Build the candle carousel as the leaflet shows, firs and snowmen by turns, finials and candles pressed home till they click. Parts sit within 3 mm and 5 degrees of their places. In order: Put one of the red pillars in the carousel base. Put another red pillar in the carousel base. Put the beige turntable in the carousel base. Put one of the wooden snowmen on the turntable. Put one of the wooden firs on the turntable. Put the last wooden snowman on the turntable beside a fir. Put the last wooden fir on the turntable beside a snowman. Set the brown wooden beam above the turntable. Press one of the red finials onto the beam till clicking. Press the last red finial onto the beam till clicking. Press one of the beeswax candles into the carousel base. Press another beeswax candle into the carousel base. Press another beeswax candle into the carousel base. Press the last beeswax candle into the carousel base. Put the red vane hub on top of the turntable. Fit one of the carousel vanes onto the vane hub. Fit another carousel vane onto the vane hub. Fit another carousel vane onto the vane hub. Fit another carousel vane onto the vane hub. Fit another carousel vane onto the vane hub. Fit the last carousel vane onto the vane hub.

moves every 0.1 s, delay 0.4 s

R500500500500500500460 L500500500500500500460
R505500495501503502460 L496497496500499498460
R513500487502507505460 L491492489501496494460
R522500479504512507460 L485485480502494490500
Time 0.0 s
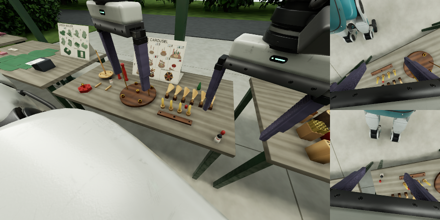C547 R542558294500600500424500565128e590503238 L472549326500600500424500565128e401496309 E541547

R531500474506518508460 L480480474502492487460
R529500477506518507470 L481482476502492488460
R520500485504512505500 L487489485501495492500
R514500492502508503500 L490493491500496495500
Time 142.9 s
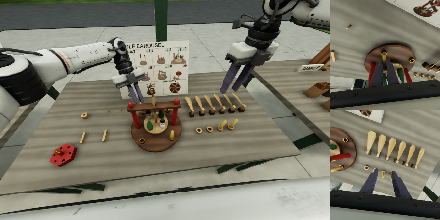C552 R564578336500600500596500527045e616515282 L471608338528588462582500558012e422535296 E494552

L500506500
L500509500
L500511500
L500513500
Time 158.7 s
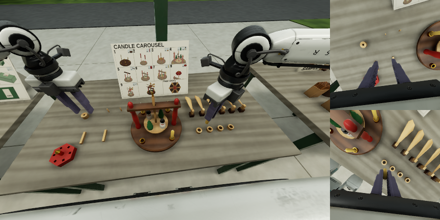C552 R541593313500600500580500559012e613519286 L415593321500600500600500501045e373521259 E494552

R443495489
R444499489
R444503488e446495509
R445509489
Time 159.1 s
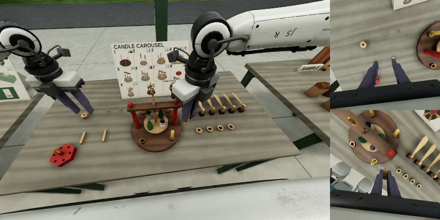C552 R516587308501600500580500559012e593512298 L415593321500600500600500501045e373521259 E494552

R448516490
R458527492500501501500
R470535495
R484533498
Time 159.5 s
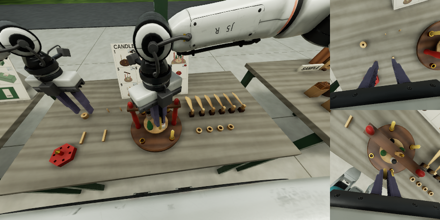C552 R491587303501600500580500559012e568509305 L415593321500600500600500501045e373521259 E494552

R495525500
R500513501
hold
hold
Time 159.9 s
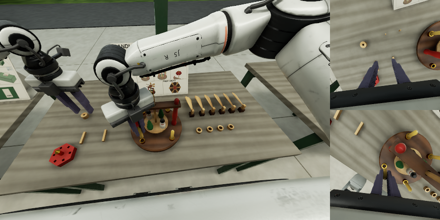C552 R474599299500600499581500559012e548515306 L415593321500600500600500501045e374521259 E494552

R500500500
hold
R500503501
R500505501501500500500
R500505501
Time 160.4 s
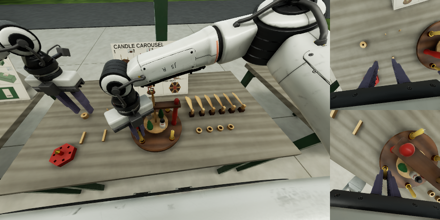C552 R474604299500600499581501559012e547518307 L415593321500600500600500501045e373521259 E494552

R500505500
R500506500
R500506501
R500505501
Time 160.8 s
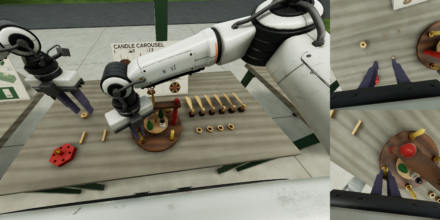C552 R474606300500600500581500559012e546519307 L415593321500600500600500501045e373521259 E494552

R500506500
R500506500
R500506500
R500505501
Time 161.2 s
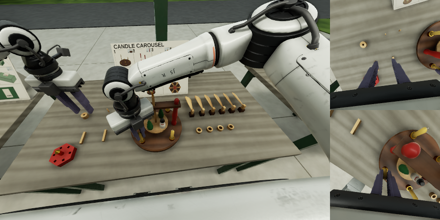C552 R474608300500600500581500559012e546520307 L415593321500600500600500501045e373521259 E494552

R500507501
R500509501
R500511501
R500513501
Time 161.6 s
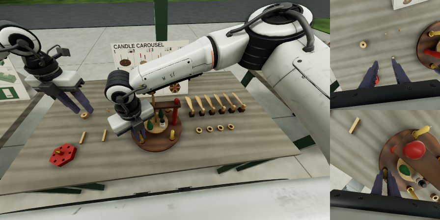C552 R474610300500600500581500559012e546521308 L415593321500600500600500501045e373521259 E494552

R500516501
R500501501500500500500
hold
hold
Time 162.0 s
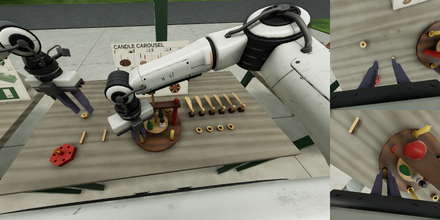C552 R474611300500600500581500559012e545522308 L415593321500600500600500501045e373521259 E494552

hold
hold
hold
R500500500
hold
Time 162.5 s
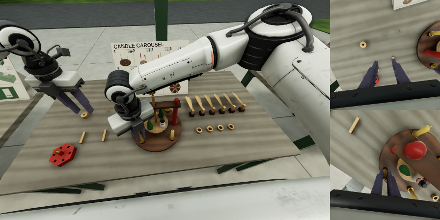C552 R474610300500600500581500559012e546521308 L415593321500600500600500501045e373521259 E494552

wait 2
R500500500500500500512 L497496495500504500496
R500498500 L492492489500509500500
R500485501 L486495481500514500500
R500471501 L481502473500520500500
R502468499 L475509466500526500500
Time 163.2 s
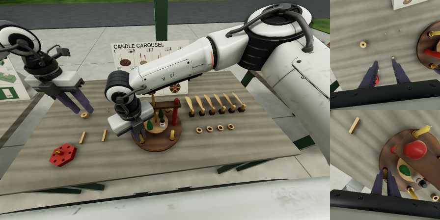C552 R474611300500600500581500559012e545521308 L415593321500600500600500501045e373521259 E494552

R505472499500500500521 L472514462499529500500
R519476499 L472519460499530500500
R535478499 L473522461499530500500
R547479498 L477523467500526500500
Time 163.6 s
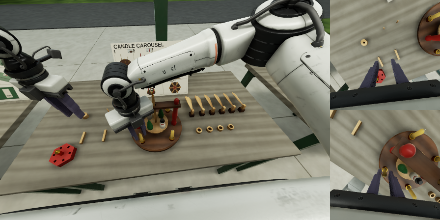C552 R474604300500600500581500559024e547518307 L409591313500600500598500479041e368523249 E494552

R555481497 L481523473500521500500
R558483498 L487521482499514501500
R559484498 L492517490499508501500
R560486498 L496510496
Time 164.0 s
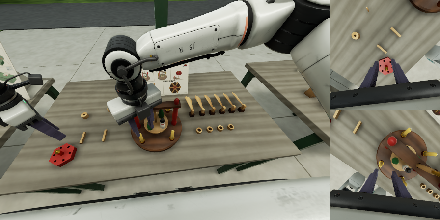C552 R483592300499600501581500558045e557512306 L397599296500600500579500438041e363532229 E494552

R560487498e557501473 L499503498500501500500
R560488497e556503467
R561489497
R561490498
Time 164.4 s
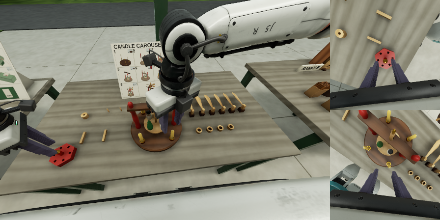C552 R508584299499600501581501559045e583509301 L390608287500600500562500422041e362536218 E494552

R561491498
R560494498
R557497498
R544503498
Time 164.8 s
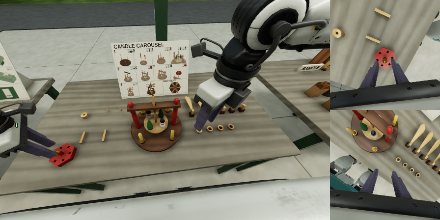C552 R534578298499600501581501558045e610511287 L390609286500600500562500421041e362537217 E494552

R529507499
R515506500
hold
hold
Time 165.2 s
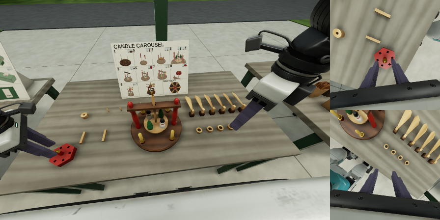C552 R560575297498600501581501558045e628522266 L390609287500600500562500421041e362537217 E494552

R500500500500500499500
L500502500
L500513500
L500525500
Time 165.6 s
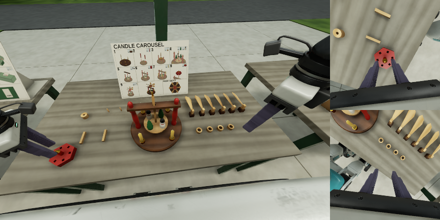C552 R568578296499600500581500559045e632526259 L390609287500600500562500421041e362537217 E494552

L500526501
L500519500500500500460
L500510500
L500504500
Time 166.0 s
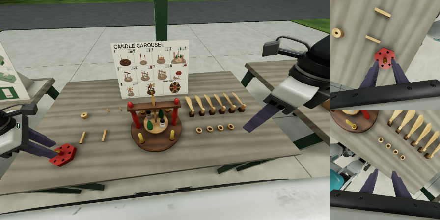C552 R568578296500600500581500559045e632526259 L390611287500600500562500421041e362537217 E494552

hold
hold
L500500500
hold
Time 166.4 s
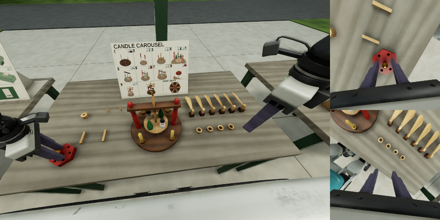C552 R568577296500600500581500559045e632526259 L390620287500600500562500421041e362537219 E494552

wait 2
L503487501
L508474503
L519465506
L530461511
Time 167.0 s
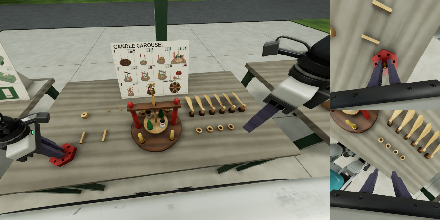C552 R568577296500600500581500559045e632526259 L390620287500600500562500421017e362537219 E494552

L537460513e503483532
L540462514e505478537
R500500500 L541464515500501500500e508477539
L542465515e512476540
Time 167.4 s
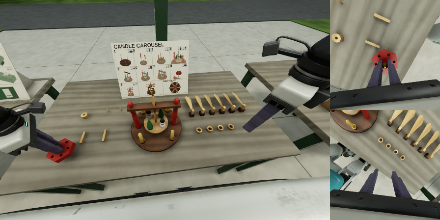C552 R568577296500600500581500559045e632526260 L396608289500600500562500421017e362536221 E494552

L543466515
L544467515
L544468516500501499500
L545469517
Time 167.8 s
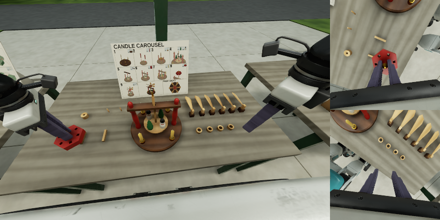C552 R568578296500600500581500559045e632526259 L414591295499600500561500421017e364527237 E494552

L545470516e531473534
L545470516e534473531
L546471516e537477529
L547473517e539480527
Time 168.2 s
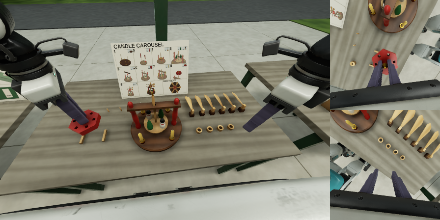C552 R568577296500600500581500559045e632526260 L434576302499600499560500420017e373516255 E494552

L548475517500501499500e542481525
L548476517
L549479518501501500500
L548483518
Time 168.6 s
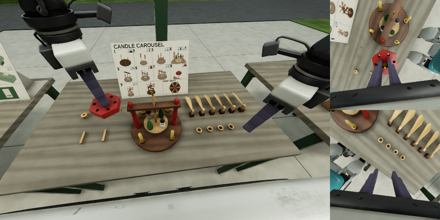C552 R568577296500600500581500559045e632526260 L455563309499600499560500420017e388504270 E494552

L542493515
L532504511
L518512507
L506516503
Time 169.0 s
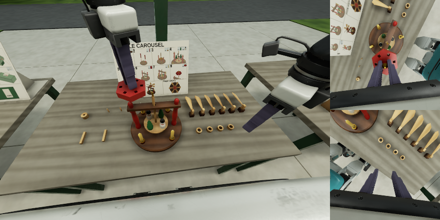C552 R568578296500600500581500559045e632526260 L476553317499600499559500419017e409497281 E494552

L501511501
hold
L500500500
hold
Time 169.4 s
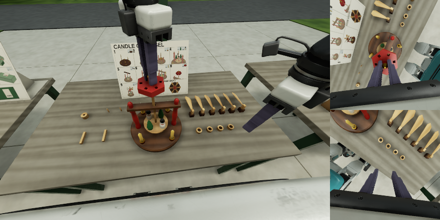C552 R568578296500600500581500559045e632526260 L488556321499600499559500419017e423497286 E494552

hold
L499502499
L499504498500501500500
L500505499
L500506500
L500506500
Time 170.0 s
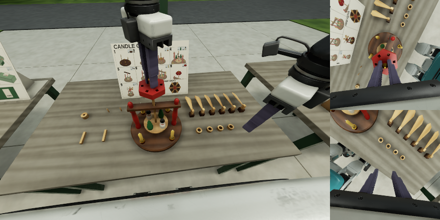C552 R568578296500600500581500559045e632526259 L488558321500600500559500419017e423498287 E494552

L500505500
L500505500
L500504500
L500504500
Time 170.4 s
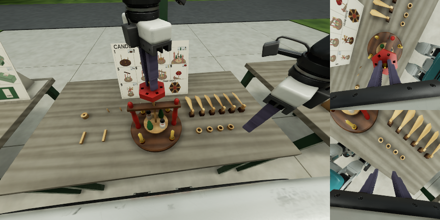C552 R568578296500600500581500559045e632526259 L488560321500600500558500419017e422499287 E494552

L500504500
L500504500
L500504500
L500503500
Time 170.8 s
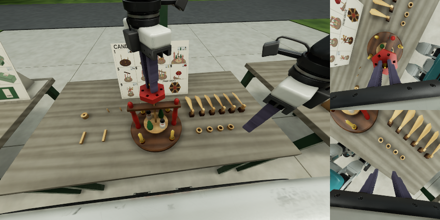C552 R568578296500600500581500559045e632526259 L488562321500600500558500419017e422500287 E494552

hold
hold
R497497504500493500489 L500501500500500500512
R494495509500485500500 L500498500
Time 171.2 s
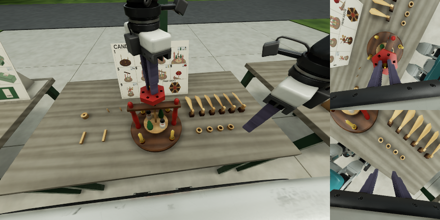C552 R568578296500600500581500559045e632526259 L488564321500600500558500419017e421501288 E494552

R490499514499477500500e492490515 L500487500
R487504517499471500500 L499475499e503487493
R486507519500467500500 L496474497
R486510520501465500500 L490481494500500500516
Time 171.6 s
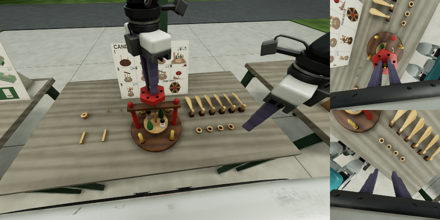C552 R567577298500600500576500565045e631526261 L488564321500600500558500419017e421501288 E494552

R485512521501465501500 L477491488
R485512521500465501500 L463500480
R484513521500464500500 L454506474
R485514521500464500500e485499520 L451509472
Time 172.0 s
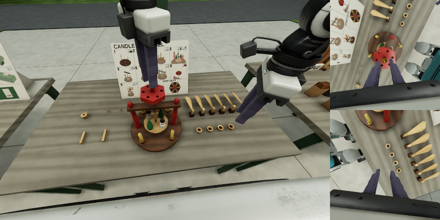C552 R562579305501600499540501592034e627522269 L487555320500600500558500419040e422497285 E494552

R485514520500465500500e486499518 L450512471
R486514520500465501500e485503518 L450515471
R485516520500465501500e484505518 L449516471
R485517521500465501500e484504517 L450517472
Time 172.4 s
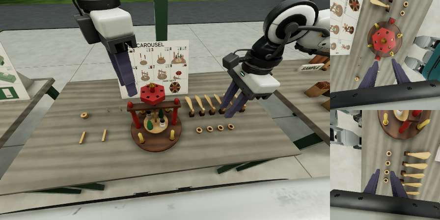C552 R555585315500600499485501599034e621522278 L470555311500600500558500419045e406497279 E494552

R485517521500465501500e483506517 L450519472
R486517521500464500500 L451520472
R485518520501464501500 L453522473
R485519520500465501500 L457523475
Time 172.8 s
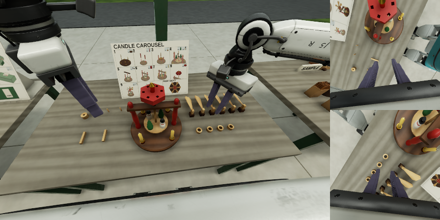C552 R548592324500600498436502577034e614523287 L448562298500600501559500419045e384504265 E494552

R486521520500466501500 L468522481
R487522518500469501500 L480519489
R491520514501477500500 L491511495
R494516509501485500500
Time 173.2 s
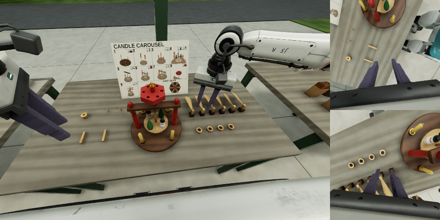C552 R542600333500600497405501532034e606527294 L427571286501600500558500419045e368517245 E494552

R498509504500493501500 L500500500
R500503501500498501500
hold
hold
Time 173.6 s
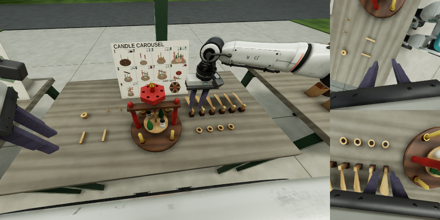C552 R536609340501600497400501492034e598532300 L419578281500600500558500419045e364525233 E494552

R499510499
R498519498501500499500
R499519498
R500514499500500500466
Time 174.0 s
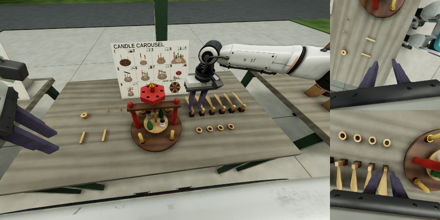C552 R536610341500600497401500488034e597533300 L419578281500600500558500419045e364525233 E494552

R500509500
R500504500e501498500
hold
hold
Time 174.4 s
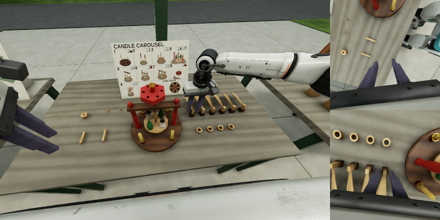C552 R536617340501600498401501488034e597535301 L419578281500600500558500419045e364525233 E494552

hold
hold
hold
R500489500
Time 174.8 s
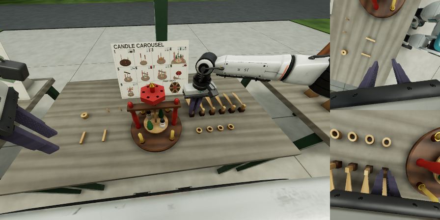C552 R536619340501600498401501488011e597536301 L419578282500600500558500419045e364525233 E494552

R500478500
R498472500500502500500
R495470498500506500500
R489463495500512500500
R483457492500519500500
R478453490500525500500
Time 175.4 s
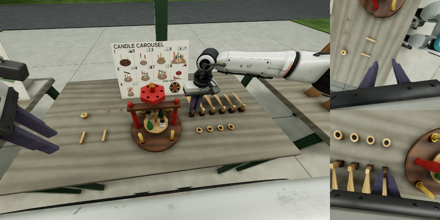C552 R536614340501600498401501488011e597534301 L419578281500600500558500419045e364525233 E494552

R475451489500528500500e483471503
R473451488500530500500
R472452487500532500500
R472454486500533500500
